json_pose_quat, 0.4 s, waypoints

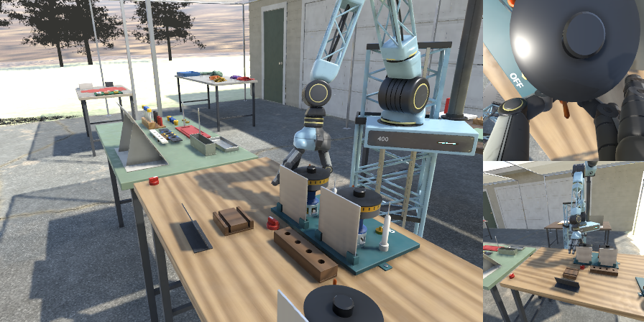R 456 -275 945, 21 -1 -98, 30 -95 7, 5, tips 0 -17 173, 30 108 170, 0 12 175, -30 94 176. Base. Camera 1430 -121 1362, -88 -34 -33, -36 93 -3
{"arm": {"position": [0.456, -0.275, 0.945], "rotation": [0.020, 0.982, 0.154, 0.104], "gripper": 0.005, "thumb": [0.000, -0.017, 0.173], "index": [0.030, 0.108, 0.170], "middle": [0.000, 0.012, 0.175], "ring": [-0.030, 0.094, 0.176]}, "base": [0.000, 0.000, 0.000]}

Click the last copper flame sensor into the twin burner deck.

{"arm": {"position": [0.456, -0.275, 0.936], "rotation": [0.019, 0.982, 0.154, 0.104], "gripper": 0.000, "thumb": [0.000, 0.019, 0.152], "index": [0.030, 0.109, 0.170], "middle": [0.000, -0.041, 0.133]}}
